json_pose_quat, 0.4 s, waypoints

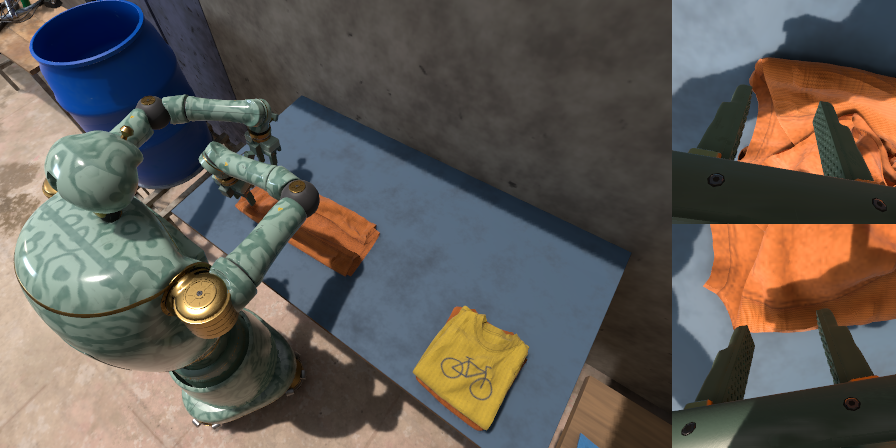R 401 82 77, 10 0 -99, 13 -99 1, 50. L 553 123 71, -9 -1 -100, 1 -100 1, 49. Base. Camera 80 -626 1020, 37 37 -85, 61 -79 -8
{"right": {"position": [0.401, 0.082, 0.077], "rotation": [0.003, 0.996, 0.068, 0.051], "gripper": 0.050}, "left": {"position": [0.553, 0.123, 0.071], "rotation": [0.003, 0.999, 0.005, -0.045], "gripper": 0.049}, "base": [0.000, 0.000, 0.000]}

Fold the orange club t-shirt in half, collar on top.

{"right": {"position": [0.396, 0.122, 0.058], "rotation": [0.000, 0.998, 0.007, 0.065]}, "left": {"position": [0.552, 0.131, 0.061], "rotation": [0.002, 0.999, 0.005, -0.045]}}
